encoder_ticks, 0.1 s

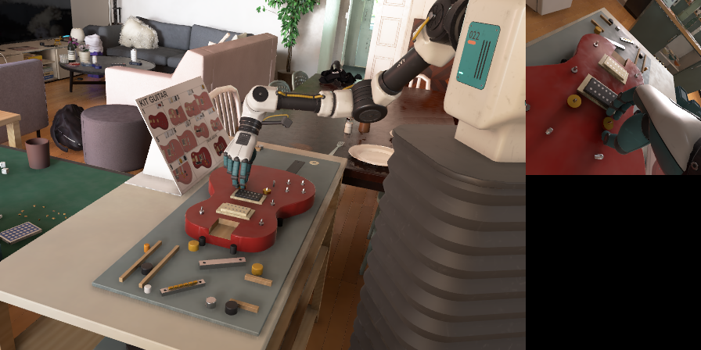R joints 7 43 82 76 -77 -71, 405 -416 72, 1 -2 -100, 48 88 -1, 27, tips 15 26 124, 24 68 125, 6 68 125, -10 40 66, -21 39 59. Torso joints 444. Base. Camera 611 739 604, -20 -90 -40, -98 18 9
2130,2537,2981,2914,1175,1245,27,15,26,124,24,68,125,6,68,125,-10,40,66,-21,39,59,444,0,0,2048

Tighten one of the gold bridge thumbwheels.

2295,2459,2799,2835,929,930,27,14,26,124,24,68,125,6,67,125,-10,40,66,-21,39,59,444,0,0,2048
